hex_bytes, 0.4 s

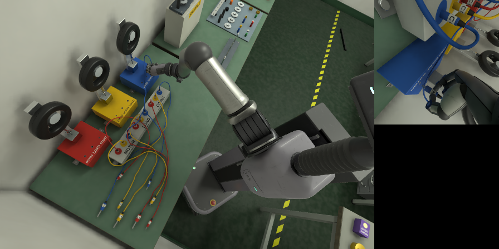R -61 787 625, -48 40 78, -84 5 -54, 3, tips 15 26 91, 16 45 92, 6 37 54, -9 36 48. Base. Camera 891, 16 92 36, 99 -17 0

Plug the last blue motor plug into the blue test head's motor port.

8528078237DE857841FFF800800800800800800800800800800800800800800800
